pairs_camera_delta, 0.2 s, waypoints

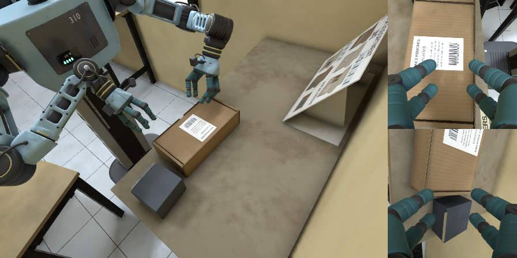R -156 -18 685, 70 64 31, 54 -20 -82, 45, tips 19 -31 130, 19 31 131, -19 31 131, -19 -31 131. L 18 -112 734, -26 88 39, -74 -44 50, 39, tips 19 28 131, 19 -28 131, -19 -28 131, -19 28 131. Base. Camera 659, -16 -61 -78

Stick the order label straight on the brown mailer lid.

R: position x=+0 y=+0 z=+0 thumb thumb_x=+0 thumb_y=+0 thumb_z=+0 index index_x=+0 index_y=+0 index_z=+0 middle middle_x=+0 middle_y=+0 middle_z=+0 ring ring_x=+0 ring_y=-1 ring_z=+0 | L: position x=+26 y=-44 z=+7 rotation rx=-1.3 ry=-1.8 rz=-0.3 grip=+1 thumb thumb_x=+0 thumb_y=+0 thumb_z=+0 index index_x=+0 index_y=+0 index_z=+0 middle middle_x=+0 middle_y=+0 middle_z=+0 ring ring_x=+0 ring_y=+0 ring_z=+0 | base forward=+0 left=+0 turn_left=+0.0
